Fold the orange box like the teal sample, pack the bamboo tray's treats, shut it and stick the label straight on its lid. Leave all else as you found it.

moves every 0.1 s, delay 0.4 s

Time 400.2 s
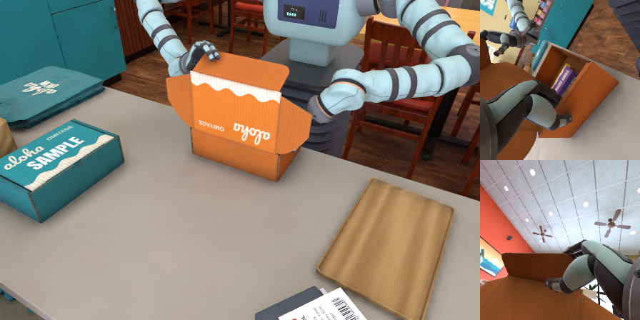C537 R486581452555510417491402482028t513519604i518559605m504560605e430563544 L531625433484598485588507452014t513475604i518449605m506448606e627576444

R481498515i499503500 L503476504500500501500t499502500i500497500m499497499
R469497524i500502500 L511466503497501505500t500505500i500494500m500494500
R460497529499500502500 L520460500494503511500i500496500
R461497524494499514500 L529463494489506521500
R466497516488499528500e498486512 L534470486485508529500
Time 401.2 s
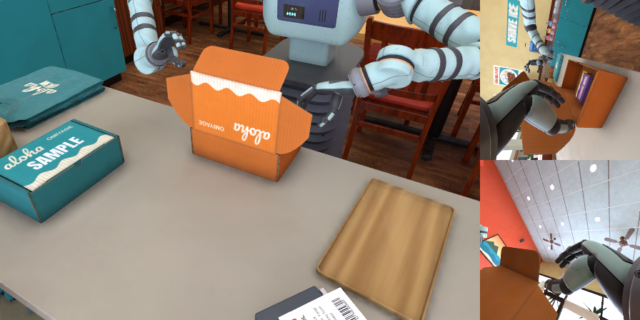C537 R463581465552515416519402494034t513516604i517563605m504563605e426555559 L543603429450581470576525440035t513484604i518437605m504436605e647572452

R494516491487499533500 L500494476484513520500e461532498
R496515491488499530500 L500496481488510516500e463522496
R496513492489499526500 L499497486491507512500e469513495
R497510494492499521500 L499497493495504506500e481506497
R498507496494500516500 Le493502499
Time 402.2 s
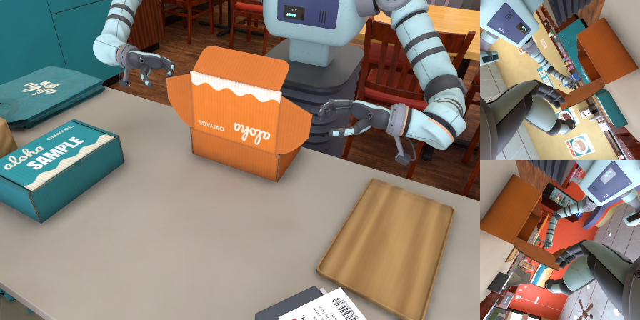C537 R450594458534521408593478529034t513516604i517563605m504563605e427553553 L546595409406521475530522407035t513484604i518437605m504436605e630600458

hold
hold
hold
R501498501 L500499501
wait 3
R516499495t500502500i500499500m500499500e501499493 L486498510t500498500i500501500m500501500e487509504
R529499489t500510498i500494499m500497499e502499490 L472498518499500501500t501488498i500507499m500504499e480515506
R525499490500501500500t500504500i501496500m500496500e502501491 L476498515t500496500i500505500m500504500e484510504
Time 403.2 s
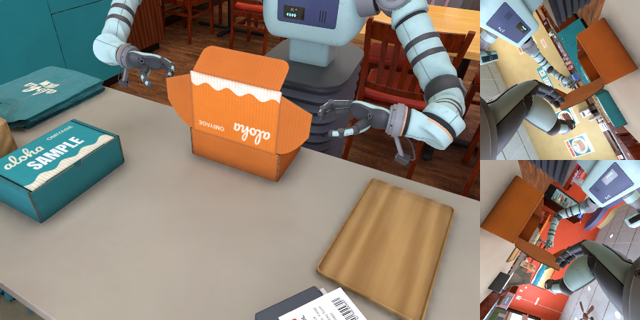C537 R450594458534521408593478529034t513516604i517563605m504563605e427553553 L546595409406521474530522407035t513484604i518437605m504436605e630600458

R515499494t501510498i500493499m500496499 L486499509t501490498i500507499m500504499
R511498495t500498501i500500501m500499501 L491498507t499503501i500500501m500500501
R510498496t500507499i500495499m500497499 L493498506t500496500i500503500m500501500
R507498498t499496501i500502500m500500501 L496498504t501486496i500509497m500504499
Rt499496501 Lt500503501i500499500m500501500
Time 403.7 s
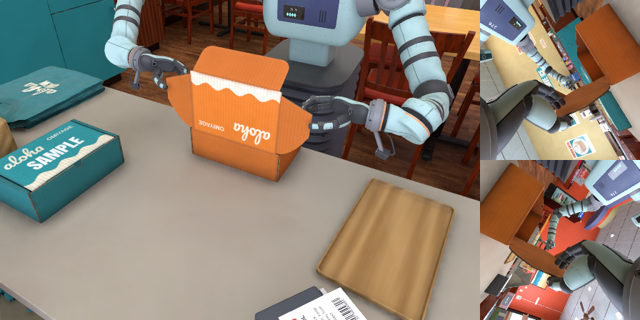C537 R459595454533521408593478528025t513522604i518559605m504560605e428553550 L536595414406520474530522407025t513478604i518442605m504440605e625604460

Ri500503501 Lt499507501
Ri500499501m500497500 Lt499508502i500497502m500498501
Rt501500500i500497501m500494500 Li500503501
Ri500495500
Ri500494500m500499500 Li500506500
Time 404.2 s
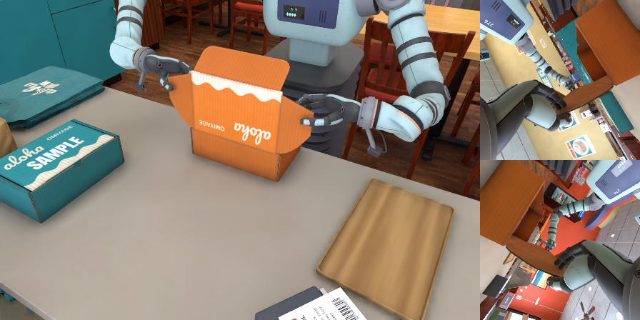C537 R463595452533521408593478528025t512521604i517558605m504559606e428553549 L533595415406520474530522407017t513474603i518446604m504442605e623605460

Rt500501500i500493500 Li500506500
Ri500494500 Li500506500
Ri500493499 Li500506500
Ri500493500 Li500507500
Ri500494500 Lt501493499i500505498m500502499
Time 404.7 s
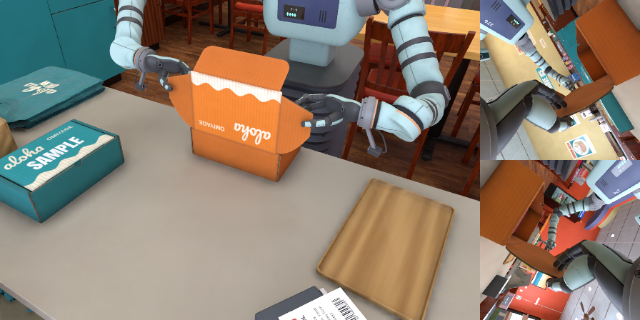C537 R463595452533521408593478529022t513519605i517553606m504556606e428553549 L533595415406520474530522407023t512480605i518448606m504440605e623605460

Rt501509498i500496498m500496499 Lt502479494i499513494m500507498
Rt502524493i499488493m500492497 Lt504467486i498519489m500511496
Rt504535485i498481488m500488495 L500499501t504468484i498521487m500511496
Rt504531485i498480487m500490495 Lt503474487i497524486m500508497
R501498503t503524488i498477487m500489496 L502499503i497525485m500505499
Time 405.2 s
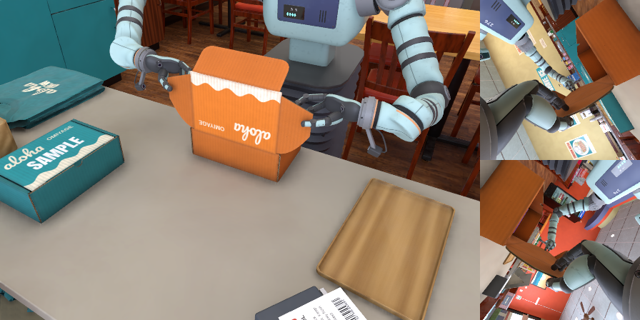C537 R463595452533521408593478529019t512519605i518546606m504556606e428553549 L533595415406520474530522407017t513478604i518456606m504441605e623605460

R503499506m500489495 L503499506500499499500i497526485m500506498
R506499509502504501500t504524488 L504499510500496498500t504474487i497527485m500507498
R509499511504508501500t504526487i497476487m501488495 L505499514501492496500
R513499513505513502500 L504500518501488494500t505473486i497527484m500507498
R517499513506516503500t505528486i497476486m501488495 L501500521501484493500
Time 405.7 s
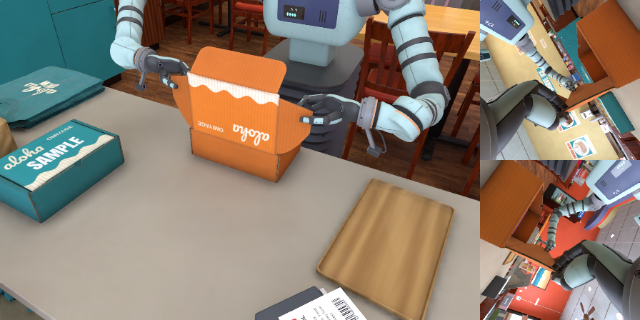C537 R463595453533521408593478529001t513532602i518543604m503549604e428553549 L533595416405520475530522407001t512467602i518457605m504451602e623605461

R520499510507517503500 L498500522500482492500
R522499507507518504500 L495500521500482492500
R522500503507517504500 L492501519501484492500
R522501501507514504500 L490500517500485493500
R520501500505512504500t504528485i497476485m501493496 L490500514499487494500
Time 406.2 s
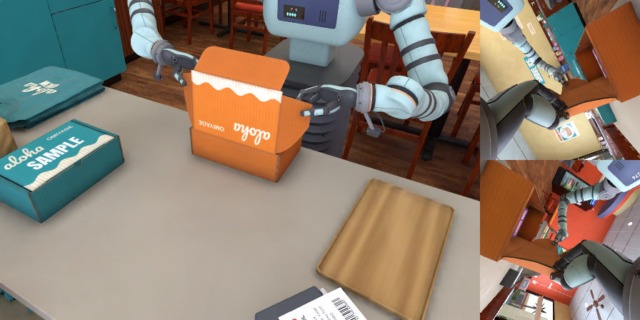C537 R469595458513529405598480507000t512531603i518540604m504546604e426550559 L534595424415530456550519416000t512468603i517459605m503453602e631609468

R514500499503511504500 L490500511499489496500
R509500498502509503500 L491499508498492497500
R508499497501507502500t502526486i497474484m500495497 L493499505498494497500
R505499498500504501500 L496499503499496498500t502474486i497527483
R503499499 L499499502
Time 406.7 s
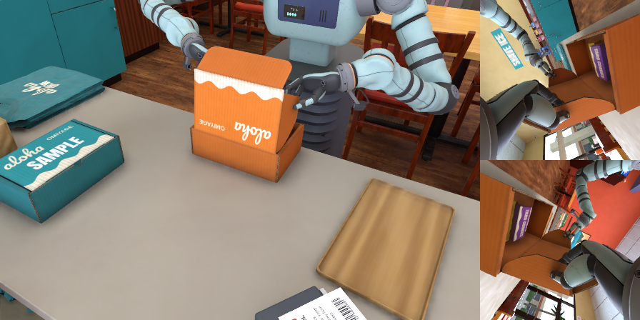C537 R479596459484540410597489478000t514533602i518541605m504543603e427569566 L530596432436539434574511434000t513467602i518458605m503455602e635610471

hold
R502499500500500500500
hold
hold
R505503504499500500500 L502502505500501500500
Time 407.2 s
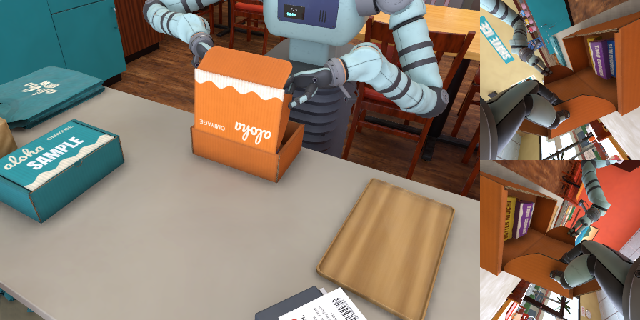C537 R480596459474540412595493469000t514533602i518542605m504543602e431582565 L528596434443540428580507441000t514467602i518458605m503456601e630613472

R508507508497500501500t501522489i498478487m500497498 L505506508498502501500t500478489i497522487m501501499
R510510511497500501500t500519491i498480489m500498499 L507510511497502501500t500481491i498521489m501500499
R510513513497500501500t500517492i498481490 L507513513497501501500t499483493i498519490m500499500
R509516513496499501500t500516494i498482491m500499500 L507516513497501502500t499484494i498519491
R508518513496499502500t501515494i498481490 L508518513497501502500t500486495i498520490
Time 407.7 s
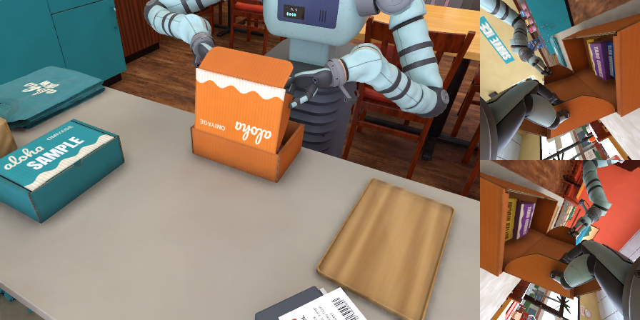C537 R481597460473539412595493468000t514533602i518542605m504543602e432584566 L529597435442539428580507440000t514467602i518458605m503456601e631614473

R507518511497499502500 L507518511497501501500i498521489e510507521
R505517509497498501500 L505516509497502501500t501486495i498518491m500498502e508505517
R503515507497498501500t503515494m501500500 L504514506498502501500i498517491m500498501e509501510
R502512505498498501500t503515495 L504512504499502501500
R502510503i498482491 L503509503499502501500i498516492
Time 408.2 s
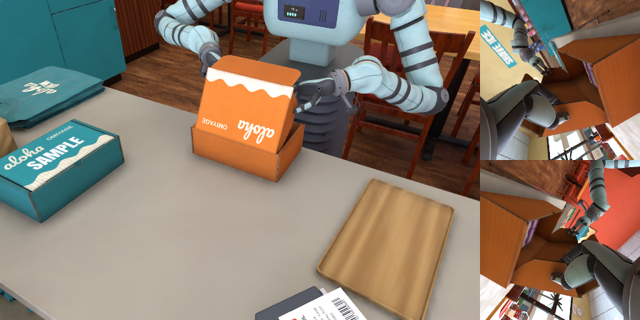C537 R485605467472532409595494469000t511531603i518541605m504543603e437594574 L533605441440531426579506439000t511468603i517459605m503455601e637618484

R502508502499499500500t503514495m499500500 L502507502t502485494
R501505501 L501504501499501500500
Rt504514495i498484492m499499500
hold
Lt502486495
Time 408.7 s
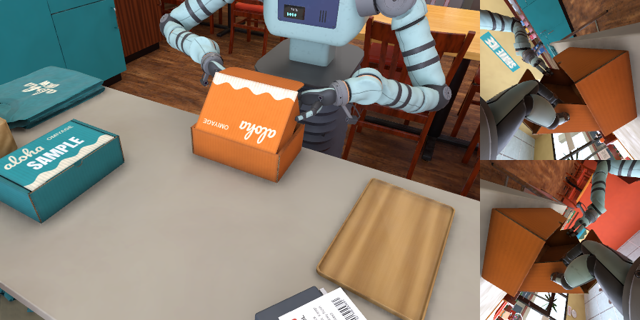C537 R486611470474527407596494472000t511531603i517541605m505543603e440598580 L534611444437527427577506437000t511469603i518459605m503453602e642618490

Rt503511496i498488494m500499499
Rt501504499i499496498m500500499
Rt500499500i500501500m500501500
Rt500499500i499502501m500502501
Rt500499500m500503501
Rt501498500i500502500m500503500 L500500500
Rt501495500i500507500m500506500
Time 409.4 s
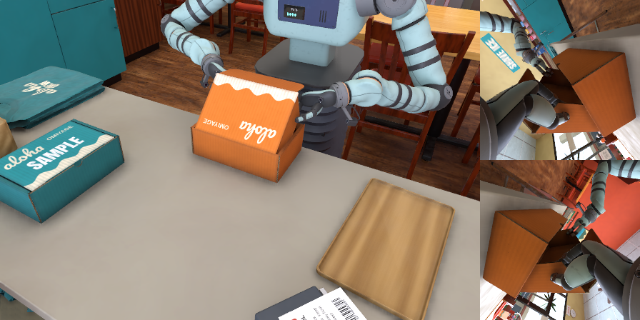C537 R486612470474527407596494472000t510530603i518541605m503543602e441599581 L535612444437526427577506436000t511469603i517459605m503453602e643618490

Rt502493500i500513500m500507501
Rt503494501i500511500m500507502
Rt502498501 Lt504486495
R501498504t501502501
R505495518
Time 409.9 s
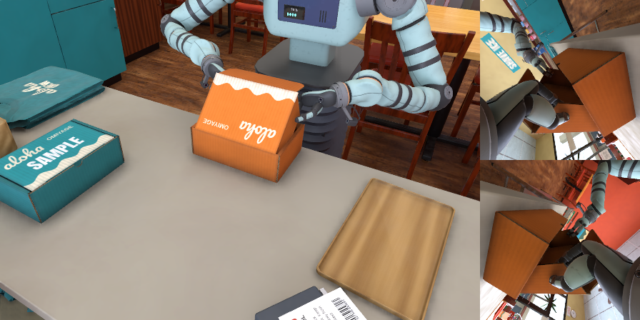C537 R486612470475527407596494472009t510525603i518545605m503548603e441599581 L535612444437526427577506436000t511469603i517459605m503453602e643618490

R507493534501500499500t500504500i500498500m500499500
R495494544508498495500t501504499
R481493543516497490500t501507499i500496499m500498500
R479482523523500488500t500502499i500500499m500502500
R481469500529504488500t500499500i500501500m500501500e471416474
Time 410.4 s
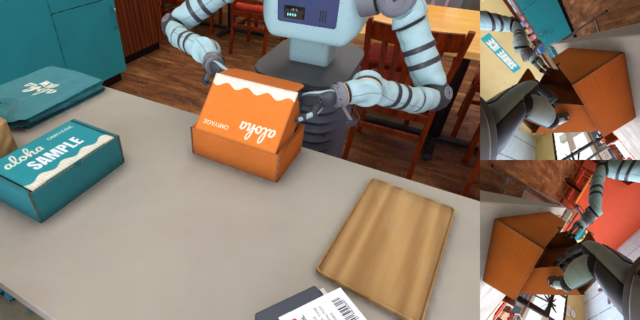C537 R487611475475527407596494472018t512523605i518554605m503554605e441599584 L535612444437526427577506436000t511469603i517459605m503453602e643618490

R484461487532507489500t499490501i500509501m500508501e481427462
R490458483532508490500t500485501i500514501m500512501e489450461
R500457481531510488500t500482500i500518500m500517500e493473455
R515461477528517485500t500481500i500518500m500518500
R526467474524525484500t500481500i500518500m500518500
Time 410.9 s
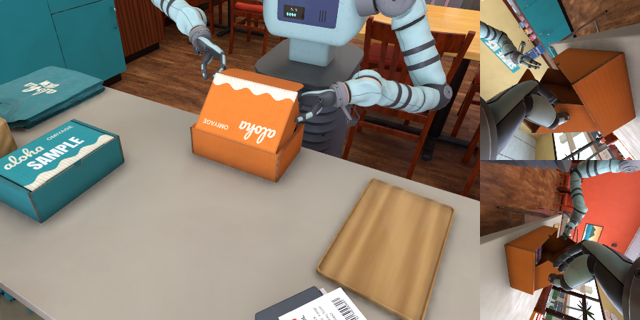C537 R478603487482566427593489466014t513527604i518553605m503554605e429565589 L534612444437526427577506436000t511469603i517459605m503453602e643618490

R531474473521529485500t500485500i500513500m500513500
R531482475517531487500
R529491479511535491500 Lt504487495i498518491
R527496482506539494500
R527499484505540495500
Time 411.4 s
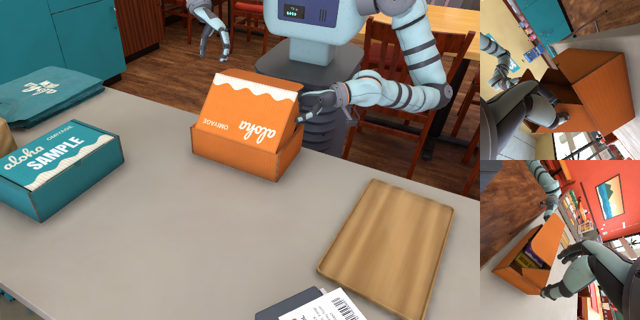C537 R484584476488597477574493433065t513501605i518579606m503579606e426549561 L535612444437526427577506436000t511468603i517459605m503453602e643617491

R526501484505540496500
R524503485505540496500
R519508489504533496500
R512518494501517498500
R506523497501505499500
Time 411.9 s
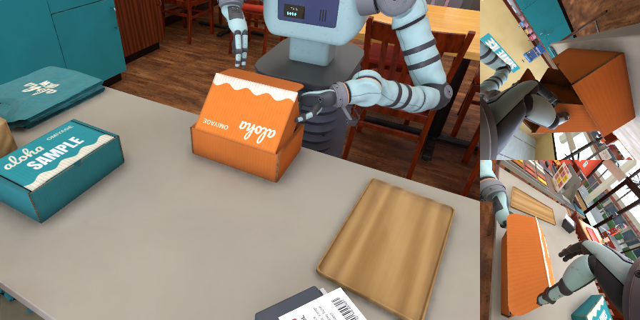C537 R500582466496600502512502401076t513494604i518583606m503583606e435540533 L535612444437526427577506436000t511469603i518459605m503453602e643618491

R501522498505501498500
R499516499506500498500 Lt502492498i499511495
Lt500498499i500502499
R500500501501499499500 Lt500501500i500499500m500499500
Lt500501500i498498500m500498500
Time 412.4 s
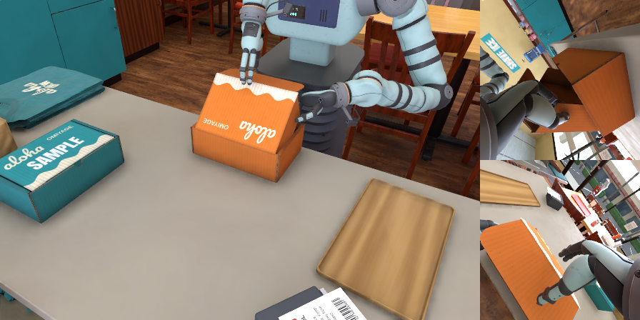C537 R508591461502600509474509404076t513494604i518583606m503583606e447535517 L535612444437526427577506436000t511468603i518459605m503453602e643618491

R500498501500500500500 Lt500502500i498498500m500497500
Lt500502500i499498500m500497500
Lt501506500i499492500m500495501
Lt501505501i500489500m500495502
Rt500501500 Lt501503501i500491500m500497502
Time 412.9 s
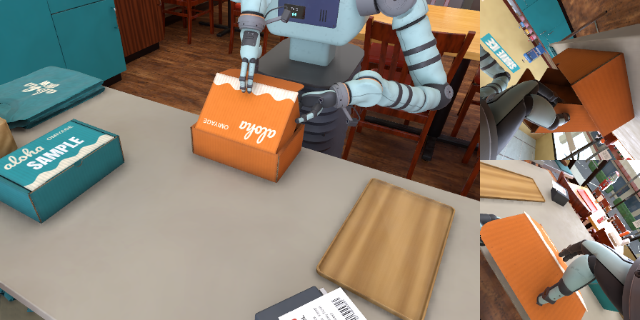C537 R508594461504599514475515404076t513494604i518583606m503583606e448538516 L535613444437526427577506436004t511470603i519457606m503452602e643617491

Lt501501501m500499502
L504497506
L515494518m500500501e514500515
L527493524503500498500t500499500i500501500e525494518
L535494520511501495500t501494499i500504499m500501500e534480506
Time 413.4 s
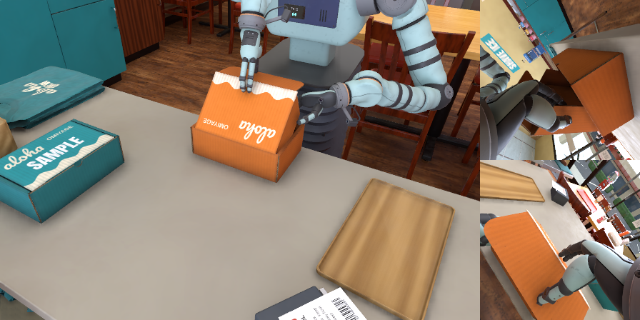C537 R508594461504599514475515404076t513495604i518583606m503583606e448538516 L535613444437527427577506436017t512476604i518446605m503446604e643617490

L534494508520503491500i500503499m500500499e534466484
L526494489528503486500t500506501i500493501m500492501
L512490472530502483500t499522501i500478501m500481501
L492481458526499483500t500529500i500473500m500477500
L477474453522497484500i500480499m500482499
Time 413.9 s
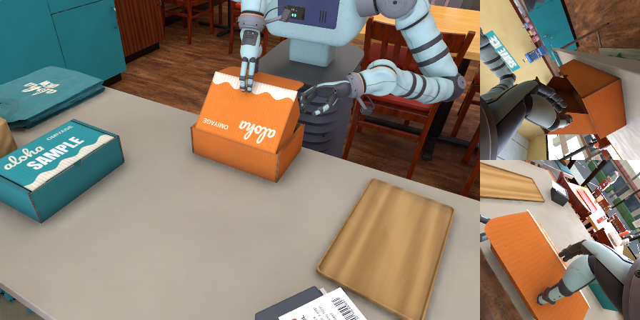C537 R508594461504599514475514404075t513495604i518583605m503583606e448538516 L549611453438543434576511436012t513472604i518448605m503446605e657609494

R499499502 L469473454520497484500t500512499m500490499
L462478463518497485500
L451489479515497487500
L443500492512497489500t500501500
L440506500511497490500
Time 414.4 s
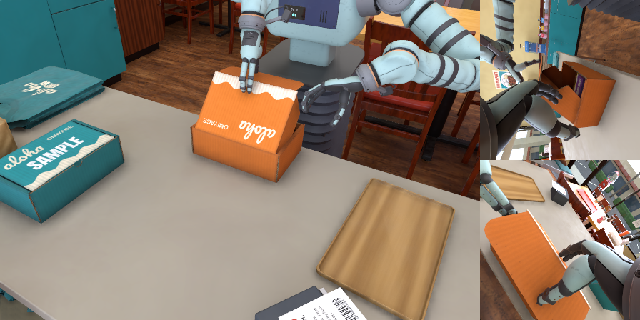C537 R508594461504599514475515404076t513495604i518583605m503583606e448538516 L546604434456582462581517443063t513498604i518422605m503423605e652588463

L439509504510497490500
L439510505510497491500
L442515505510497491500
L449524506509498492500
L462533508506498494500
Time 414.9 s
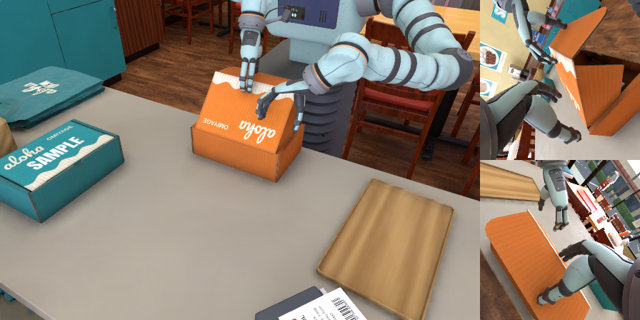C537 R508594461504599514475515404076t513495604i518584605m503583606e448538516 L516604425481598488588511453068t513501604i518420605m503421605e610577442

L482538508502499498500
L498534508
L504518509
L504504508
hold
